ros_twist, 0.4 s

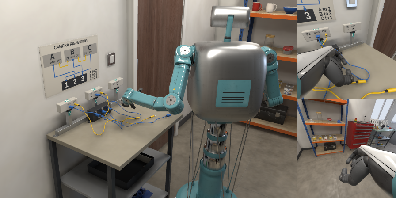R 430 -369 213, 55 15 -82, 26 -97 0, 10, tips 18 30 107, 17 65 108, 7 44 74. L 157 540 95, 44 -38 -81, -66 -75 -1, 10, tips 17 -29 106, 18 -63 107, 6 -43 74. Base. Camera -1486 537 860, 92 -6 -39, -6 -100 2

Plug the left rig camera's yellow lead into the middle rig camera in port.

right_twist: {linear: {x: 0.000, y: 0.000, z: 0.000}, angular: {x: 0.00, y: 0.00, z: 0.00}}
right_gripper: {position: 0.010}
right_thumb: {thumb_x: 0.000, thumb_y: 0.000, thumb_z: 0.000}
right_index: {index_x: 0.000, index_y: 0.000, index_z: 0.000}
right_middle: {middle_x: 0.000, middle_y: 0.000, middle_z: 0.000}
left_twist: {linear: {x: -0.003, y: -0.032, z: -0.088}, angular: {x: 0.01, y: -0.06, z: -0.71}}
left_gripper: {position: 0.011}
left_thumb: {thumb_x: 0.000, thumb_y: 0.000, thumb_z: 0.000}
left_index: {index_x: 0.000, index_y: 0.000, index_z: 0.000}
left_middle: {middle_x: 0.000, middle_y: 0.000, middle_z: 0.000}
cmd_vel: {linear: {x: 0.000, y: 0.000}, angular: {z: 0.000}}
